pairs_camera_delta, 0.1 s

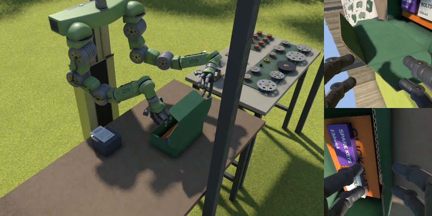R 8 75 1703, 36 76 54, -70 -16 69, 39, tips 18 -28 147, 18 27 147, -18 28 147, -18 -28 147. L 228 -93 1680, -30 80 -52, 26 59 76, 65, tips 18 41 146, 18 -40 147, -18 -40 146, -18 40 146. Base. Camera 2002, 1 -78 -63

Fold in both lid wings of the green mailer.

R: position x=+2 y=-16 z=-30 rotation rx=+4.9 ry=+5.4 rz=-4.8 grip=+1 thumb thumb_x=+0 thumb_y=+0 thumb_z=+0 index index_x=+0 index_y=+1 index_z=-1 middle middle_x=+0 middle_y=+0 middle_z=+0 ring ring_x=+0 ring_y=+0 ring_z=+0 | L: position x=+7 y=-13 z=+12 rotation rx=-0.2 ry=+12.4 rz=-7.5 grip=-13 thumb thumb_x=+0 thumb_y=-4 thumb_z=+0 index index_x=+0 index_y=+4 index_z=-1 middle middle_x=+0 middle_y=+4 middle_z=-1 ring ring_x=+0 ring_y=-4 ring_z=-1 | base forward=+0 left=+0 turn_left=+0.0
